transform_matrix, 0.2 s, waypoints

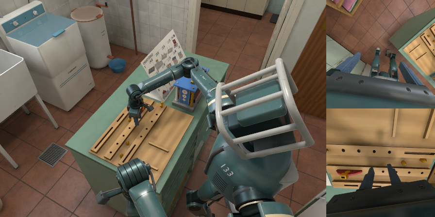R 430 -412 120, -1 0 -100, 26 96 0, 37. L 391 144 401, 0 0 -100, 0 -100 0, 110. Base. Camera 331 391 1108, -3 -66 -75, -100 5 -1
right matrix: -0.965 0.264 -0.006 0.430 0.264 0.965 0.002 -0.412 0.006 0.000 -1.000 0.120; gripper: 0.037
left matrix: 1.000 0.002 0.002 0.391 0.002 -1.000 0.000 0.144 0.002 0.000 -1.000 0.401; gripper: 0.110
base: 0.000 0.000 0.000

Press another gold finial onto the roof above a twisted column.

right matrix: -0.921 0.389 -0.003 0.482 0.389 0.921 0.003 -0.350 0.004 0.002 -1.000 0.089
left matrix: 1.000 0.002 0.001 0.391 0.002 -1.000 -0.001 0.145 0.001 0.001 -1.000 0.400
base: 0.001 0.000 0.000
